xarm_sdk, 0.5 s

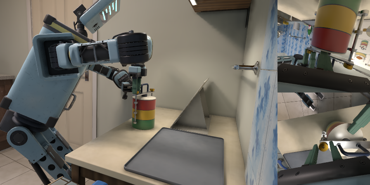R 391 -179 205, -1 0 -100, 56 83 0, 34. L 422 -86 177, 22 -95 -23, 97 23 0, 0. Base. Camera 192 -1082 346, 23 96 -16, 97 -22 4
right.set_servo_cartesian([391.3, -178.9, 204.7, -179.8, -0.2, 146.0])
right.set_gripper_position(266)
left.set_servo_cartesian([422.1, -86.4, 176.8, 179.1, 76.6, 102.4])
left.set_gripper_position(0)
base.move(0.0, 0.0, 0.0)

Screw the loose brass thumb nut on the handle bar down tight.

right.set_servo_cartesian([391.5, -179.0, 203.3, -180.3, -0.4, 205.4])
left.set_servo_cartesian([423.0, -86.4, 167.0, 180.6, 75.2, 104.1])
base.move(0.0, 0.1, 0.0)
